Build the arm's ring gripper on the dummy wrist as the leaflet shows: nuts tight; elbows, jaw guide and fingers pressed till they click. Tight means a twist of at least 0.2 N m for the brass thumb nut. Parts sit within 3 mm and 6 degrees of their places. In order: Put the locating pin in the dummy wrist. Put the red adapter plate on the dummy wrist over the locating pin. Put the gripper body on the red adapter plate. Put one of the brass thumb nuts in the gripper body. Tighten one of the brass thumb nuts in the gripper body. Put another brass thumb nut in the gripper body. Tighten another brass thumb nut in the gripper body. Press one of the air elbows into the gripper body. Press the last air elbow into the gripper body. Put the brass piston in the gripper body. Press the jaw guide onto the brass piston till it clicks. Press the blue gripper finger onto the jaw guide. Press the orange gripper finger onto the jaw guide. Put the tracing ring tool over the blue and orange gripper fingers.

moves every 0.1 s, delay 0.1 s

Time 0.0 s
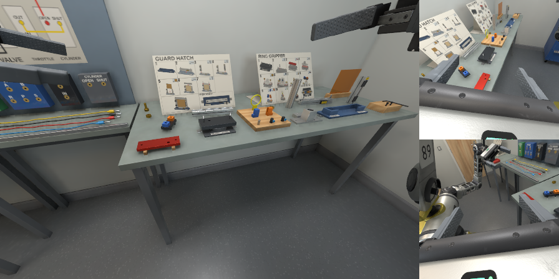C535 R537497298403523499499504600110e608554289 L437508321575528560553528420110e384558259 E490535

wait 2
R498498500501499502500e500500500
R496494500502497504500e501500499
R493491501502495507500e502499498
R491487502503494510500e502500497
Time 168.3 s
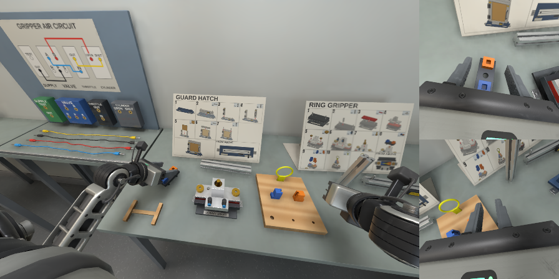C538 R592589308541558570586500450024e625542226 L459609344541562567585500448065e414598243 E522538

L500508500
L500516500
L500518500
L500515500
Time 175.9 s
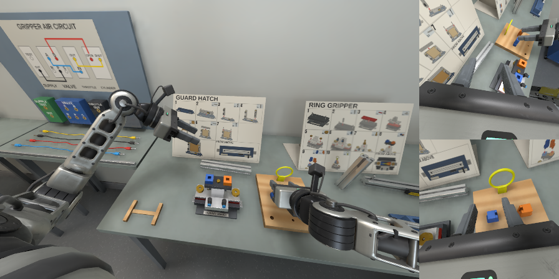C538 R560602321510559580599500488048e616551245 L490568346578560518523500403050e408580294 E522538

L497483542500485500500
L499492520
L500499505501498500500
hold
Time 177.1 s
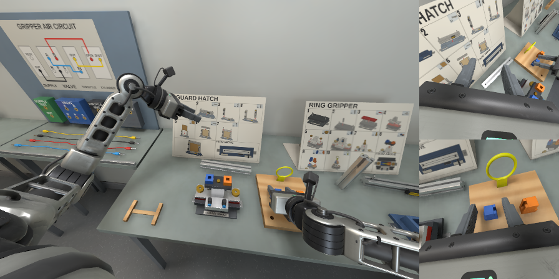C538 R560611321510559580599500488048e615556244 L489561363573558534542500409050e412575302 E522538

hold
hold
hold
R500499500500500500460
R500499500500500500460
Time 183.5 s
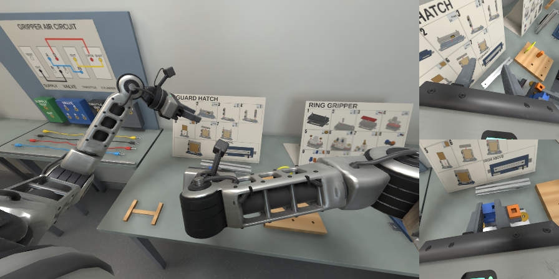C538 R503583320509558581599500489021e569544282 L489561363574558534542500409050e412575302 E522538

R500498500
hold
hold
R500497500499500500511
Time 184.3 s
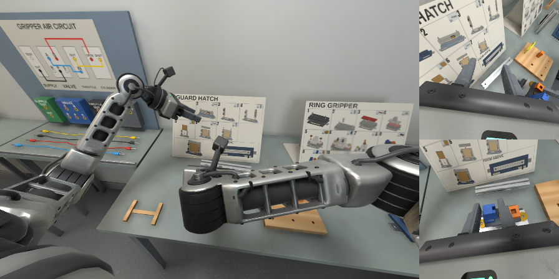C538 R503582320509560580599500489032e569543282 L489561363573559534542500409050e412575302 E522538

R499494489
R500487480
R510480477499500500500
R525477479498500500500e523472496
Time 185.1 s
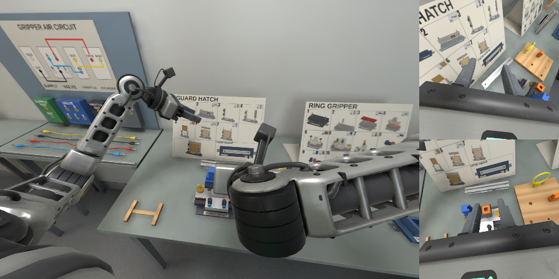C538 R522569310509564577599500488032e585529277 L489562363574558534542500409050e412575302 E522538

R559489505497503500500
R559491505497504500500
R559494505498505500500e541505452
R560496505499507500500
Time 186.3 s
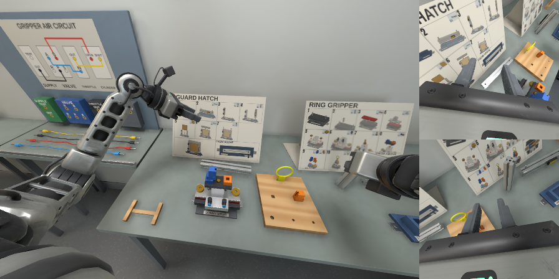C538 R600572311542563565584500446032e626534223 L488561363574558534542500409050e413575302 E522538

R556521484503519497500e502504480
R555521481502518498500
R554520480502518498500
R550519480501516498500
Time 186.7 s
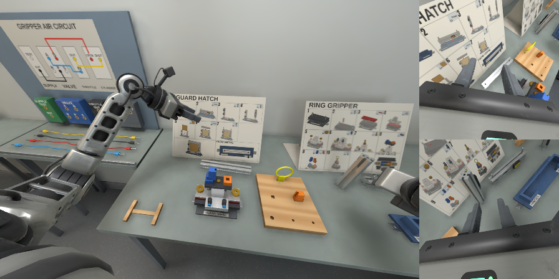C538 R625582304561559553566500425032e627537214 L488561363574558534542500409050e413575302 E522538

R531511488500510499500
R510503496
R500500500
hold
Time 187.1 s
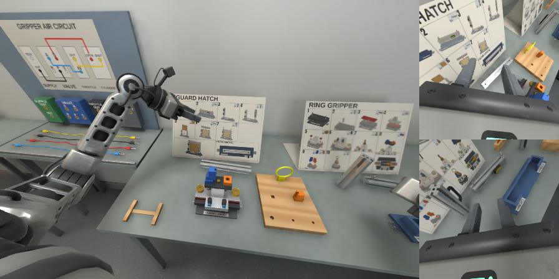C538 R636586299568558546556500417032e627539210 L488561363574558534542500409050e413575302 E522538

hold
L502500500
L507501499499501499500
L514503498498502498500
L521504497497503498500e508500506
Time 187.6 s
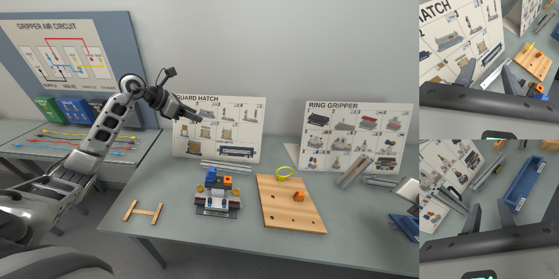C538 R636586299568558546556500417032e627539210 L491561363574558533541499409050e413575303 E522538

L529505495497505497500e510499508
L535506493497506496500e514500509
L542507490496507496500e518500510
L547508487495508496500e521498512
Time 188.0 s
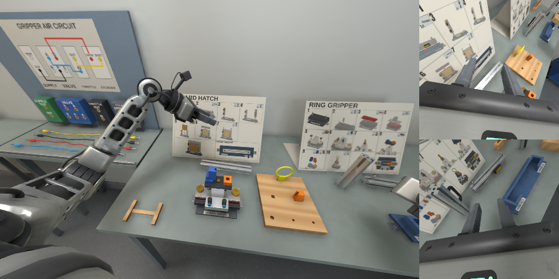C538 R635586299568558546556500417032e627539210 L504564360579556524534493406050e418576306 E522538

L552508483495509497500e523497513
L555509479495509497500e526496514
L558509475496510498500e527494514
L558511471496510499500e529491514
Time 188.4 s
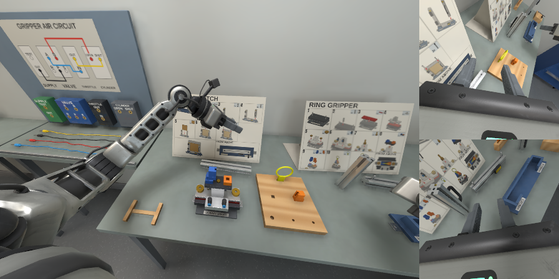C538 R635586299568558546556500417032e627539210 L528567352584554509520484403050e429574311 E522538

L557512468496510500500e530489513
L555514465497510502500e531488512
L552517463499510503500e531485512
L547519463500509504500e530483511
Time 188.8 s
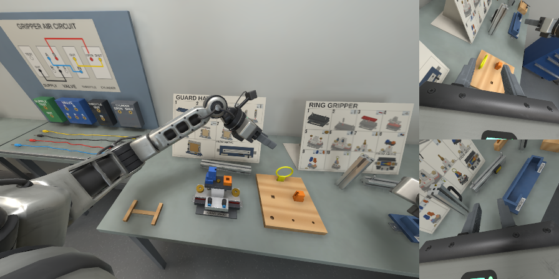C538 R636586299568558546556500417032e627539210 L552573338583555493505480402050e442570317 E522538

L541521465501508505500e530481509
L535523468502507506500e529480507
L530525472503506506500e527479506
L524526477505505506500e525481504
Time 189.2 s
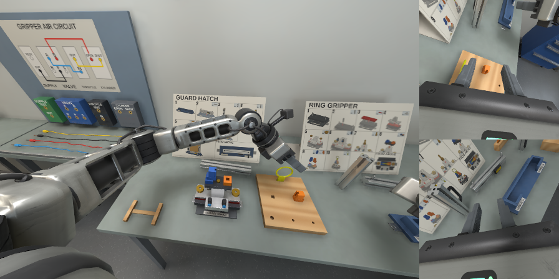C538 R636586299568558546556500417032e627539210 L570583323577562485495482402050e455562321 E522538

L518526482506504506500e523480503
L513524487506504506500e521479502
L510522492506503506500e519480501
L507519496506502505500e517483500
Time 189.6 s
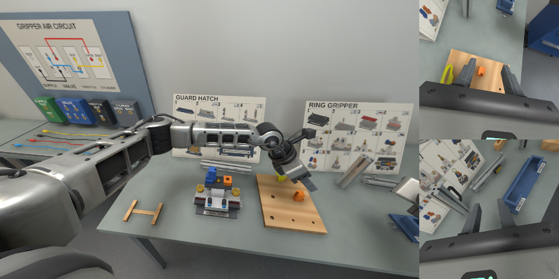C538 R636586299568558546556500417032e627539210 L577594316570570486490490401050e466553323 E522538

L504517499506501504500e514487499
L503513501506501504500e510487499
L502510503505501503500e509490499
L501507502503501502500e507494499
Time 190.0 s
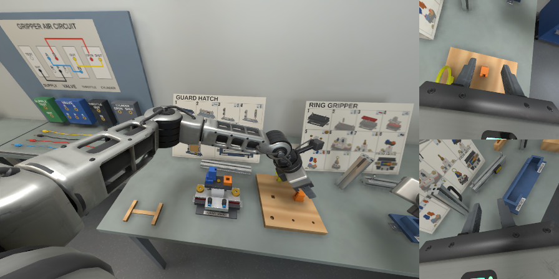C538 R636586299568558546556500417032e627539210 L579601316565575491489498401050e472546322 E522538

L500504501502500501500e505496499
Le502498500
hold
hold
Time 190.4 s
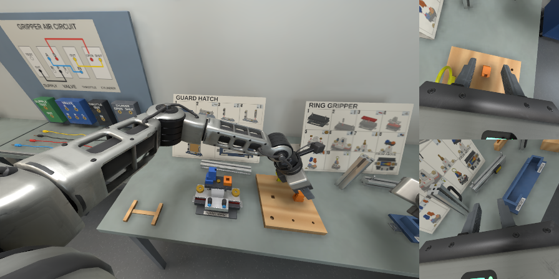C538 R636586299568558546556500417032e627538210 L580602316564577493488500401050e474544322 E522538

L500499501
L500501500500500500494
L500507500
L500514500
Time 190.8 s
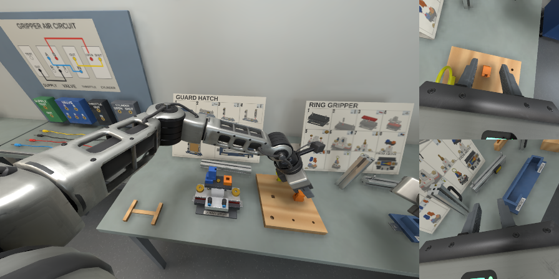C538 R636586299568558546556500417032e627539210 L580603316564576493489500401044e474544322 E522538

L500517500
L500516500
L500514501
L500513500
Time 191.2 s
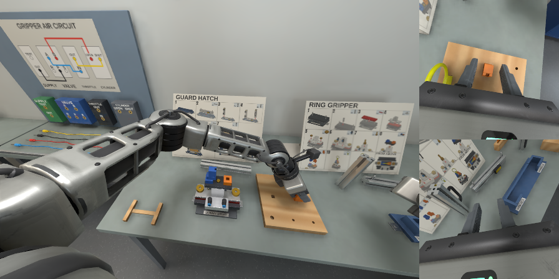C538 R636586299568558546556500417032e627539210 L580610316564577493489500401044e475549321 E522538

L500508499
hold
hold
L500500500500500500460
L500500500500500500460
L500500500500500500460
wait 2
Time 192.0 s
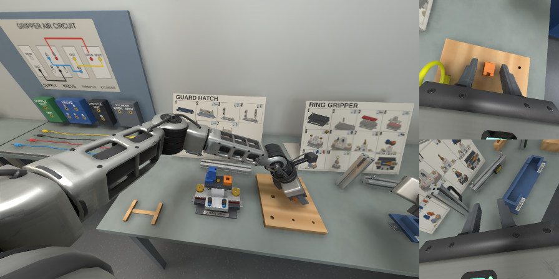C538 R636586299568558546556500417032e627539210 L580612316564576493488500401044e475550321 E522538

hold
L500500500500500500483
hold
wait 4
L500491501
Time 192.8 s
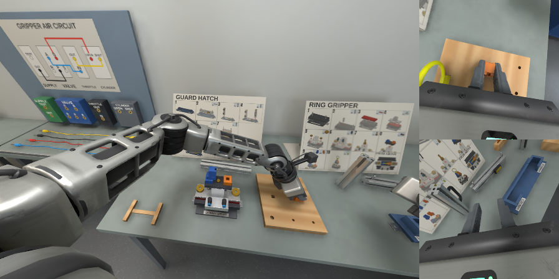C538 R636586299568558546556500417032e627539210 L580612316564576493488500401017e475550321 E522538

L499480501
L495467500
L489459500500502500500
L476456500500504500500
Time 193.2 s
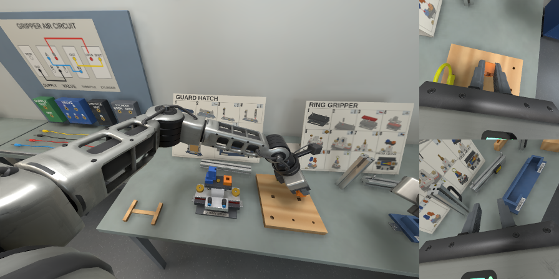C538 R636586299568558546556500417032e627539210 L578602316564576493488500401017e473546322 E522538

L464457500500505501500
L457460500499505500500
Re500500500 L455463500499505500500e454480505
L453464500499504500500e453482502
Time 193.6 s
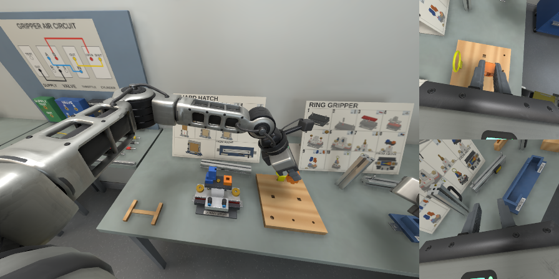C538 R636586299568558546556500417032e627539210 L560582317564576488481500402017e453533327 E522538

Re500497500 L452466500500503500500e451485497
L449473500500500499500e447487493
L446480499499498500500e445492488
L443487500499496501500
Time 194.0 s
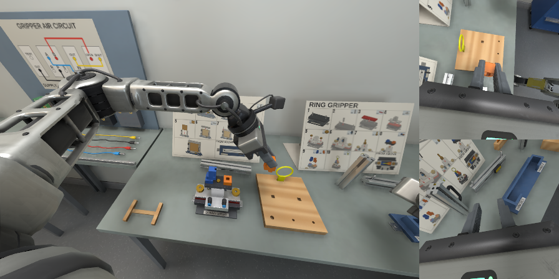C538 R635585299568558546556500417032e627538210 L537568316564576488481500402017e430527324 E522538

L443498500500495501500
L449513500500495501500
L459526500499496501500
L477526500
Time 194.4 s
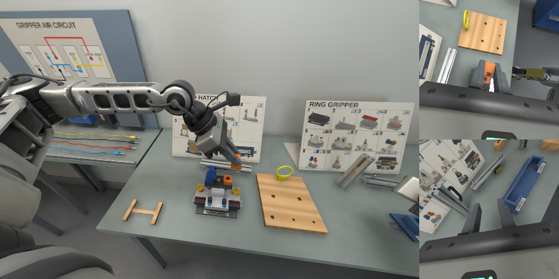C538 R636585299568558546556500417032e627538210 L518571317564576492487500401017e412529317 E522538

L492518500
L499510500
L500505500
L500502500
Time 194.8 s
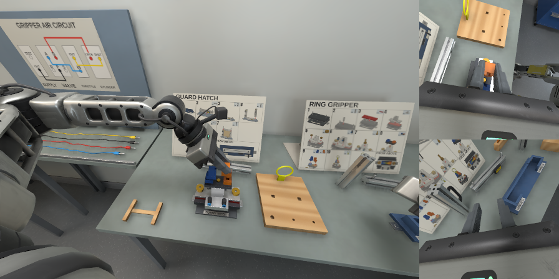C538 R636585299568558546556500417032e627538210 L514578316564576492488500401017e407533313 E522538

hold
hold
L500503500
L500506500
L500507500
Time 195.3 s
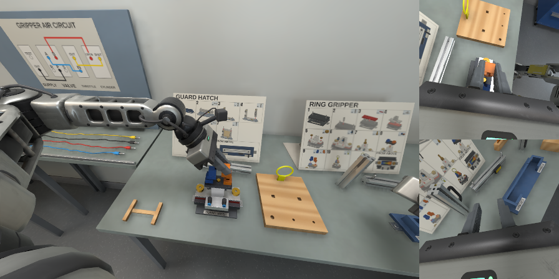C538 R636585299568558546556500417032e627538210 L514579316564576492488499401017e407533314 E522538

L500506501
hold
L500501500
hold
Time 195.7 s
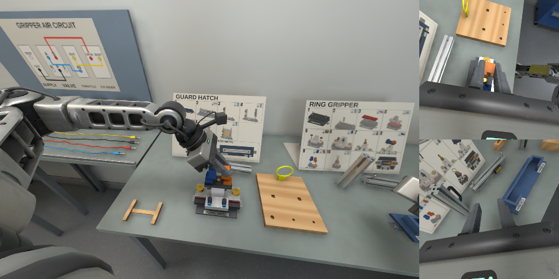C538 R636585299568558546556500417032e627538210 L514581317564576492488499401017e407534314 E522538

hold
L500505500
L500510500
L500512500
L500513500
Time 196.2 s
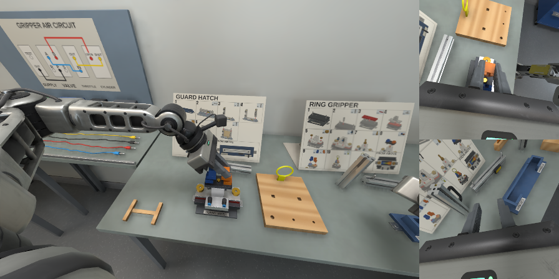C538 R636585299568558546556500417032e627538210 L514582317565576492488500401017e407535314 E522538

hold
hold
L500505500
L500499500e502494502
L500498500e502494501
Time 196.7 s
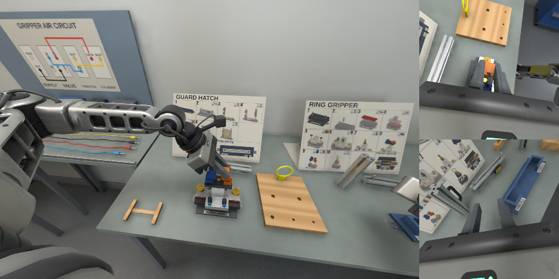C538 R636585299568558546556500417032e627538210 L514582317564576492488500401017e407534314 E522538

L500497500
hold
hold
L500497500500500500515
hold
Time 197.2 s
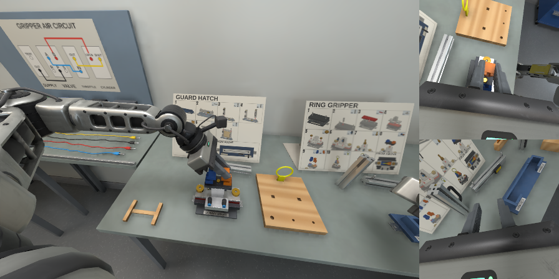C538 R636586299568558546556500417032e627538210 L514583316564576492488500401017e407534314 E522538

hold
hold
L495496501
L486487502
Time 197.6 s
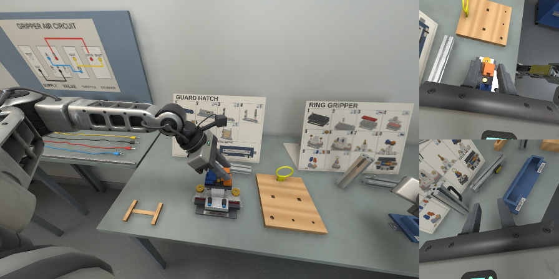C538 R636586299568558546556500417032e627538210 L513582317564576492488500401032e406534313 E522538

L486474506500499499500
L493463512500499496500
L512464518499501493500
L536475522498502491500
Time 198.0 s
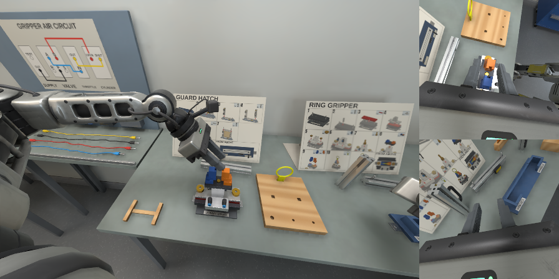C538 R636586299568558546556500417032e627538210 L509572319566575493489501401032e402531310 E522538

L553492520498503491500
L558508515499504491500
L558518511499503492500e549511523
L558522510499501493500e551512519
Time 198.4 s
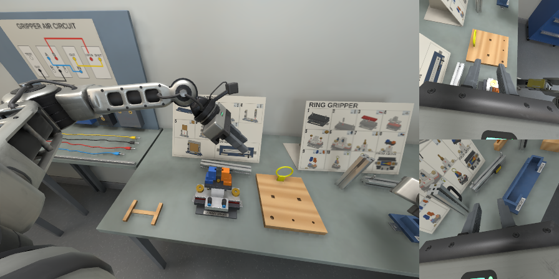C538 R635586299568558546556500417032e627538210 L529567328575565488484500401032e417533320 E522538

L558524510500500494500e550517514
L558525510500498495500
L555528511500497495500
L550535510500496495500
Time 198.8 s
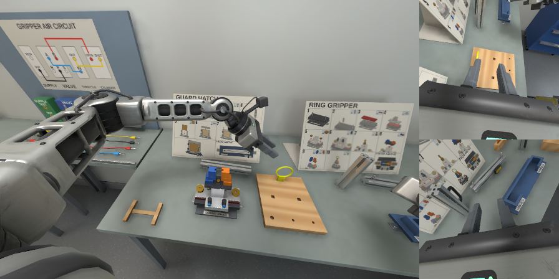C538 R636586299568558546556500417032e627538210 L554576332580558486484500401032e439540326 E522538

L541544508500496496500
L528553505500497497500
L515549503
L505533502
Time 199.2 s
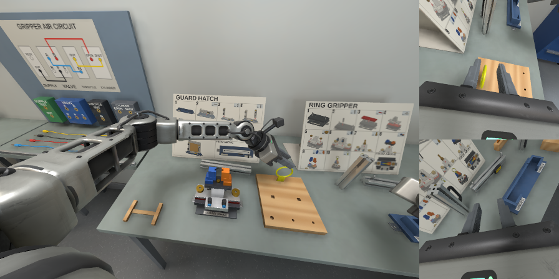C538 R635586299568558546556500417032e627538210 L573597336584553489488499401032e458557323 E522538

L501517500
hold
L500502500
hold
